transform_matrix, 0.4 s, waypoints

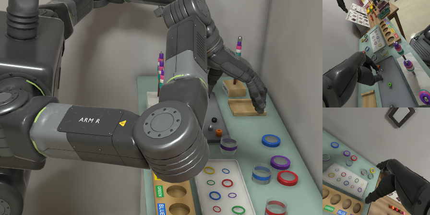R 471 -98 1055, 0 0 -100, 100 0 0, 96, tips 15 -12 123, 21 106 124, 4 106 125, -13 107 122, -28 104 102. L 462 327 915, 4 0 -100, -15 99 0, 4, tips 15 -32 125, 16 -58 125, 6 -44 71, -10 -41 63, -22 -40 57. Base. Camera 235 -1071 1584, 8 87 -48, 100 -7 4
right matrix: 0.001 1.000 -0.002 0.471 1.000 -0.001 -0.001 -0.098 -0.001 -0.002 -1.000 1.055; gripper: 0.096; thumb: 0.015 -0.012 0.123; index: 0.021 0.106 0.124; middle: 0.004 0.106 0.125; ring: -0.013 0.107 0.122; little: -0.028 0.104 0.102
left matrix: -0.988 -0.153 0.037 0.462 -0.153 0.988 0.003 0.327 -0.037 -0.003 -0.999 0.915; gripper: 0.004; thumb: 0.015 -0.032 0.125; index: 0.016 -0.058 0.125; middle: 0.006 -0.044 0.071; ring: -0.010 -0.041 0.063; little: -0.022 -0.040 0.057
base: 0.000 0.000 0.000

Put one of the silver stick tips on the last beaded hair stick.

right matrix: 0.001 1.000 -0.002 0.471 1.000 -0.001 -0.002 -0.098 -0.002 -0.002 -1.000 1.055
left matrix: -0.968 -0.247 0.029 0.396 -0.247 0.969 0.004 0.301 -0.030 -0.003 -1.000 0.979; gripper: 0.000; thumb: 0.015 -0.036 0.123; index: 0.016 -0.055 0.124; little: -0.021 -0.040 0.057
